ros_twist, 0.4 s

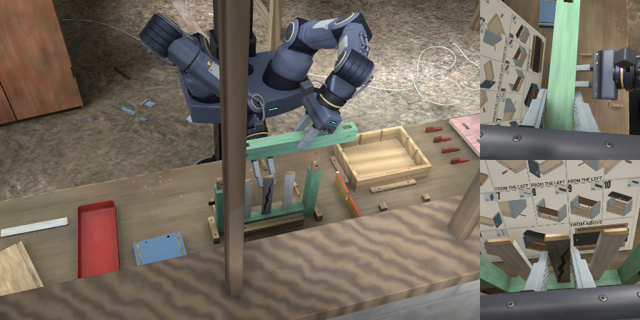R 587 -104 173, 82 -1 -57, -2 -100 0, 27. L 617 -38 347, -1 -50 -87, -100 1 0, 32. Base. Camera 1387 -418 1143, -67 20 -72, 27 96 1

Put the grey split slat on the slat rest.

right_twist: {linear: {x: 0.000, y: -0.001, z: 0.022}, angular: {x: 0.00, y: 0.00, z: 0.00}}
right_gripper: {position: 0.000}
left_twist: {linear: {x: 0.000, y: 0.000, z: 0.000}, angular: {x: 0.00, y: 0.00, z: 0.00}}
left_gripper: {position: 0.000}
cmd_vel: {linear: {x: 0.000, y: 0.000}, angular: {z: 0.000}}
